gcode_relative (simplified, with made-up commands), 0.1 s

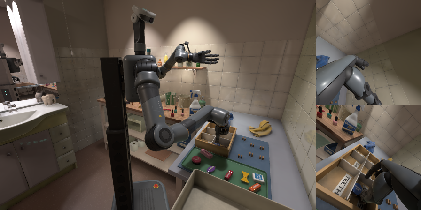R 502 -178 92, 8 5 -100, 70 71 9, 24, tips 17 18 123, 26 73 125, 6 44 73, -13 40 66. L 532 66 568, 59 -79 14, -79 -54 30, 96, tips 17 13 122, 29 -106 123, 6 -107 125, -18 -107 121. Base. Camera 32 -875 552, 13 94 -32, 99 -14 -1

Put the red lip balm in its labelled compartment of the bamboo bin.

T1 G91 G1 X-2.9 Y-8.1 Z1.9 A-0.7 B-0.2 C-3.8 S19.5
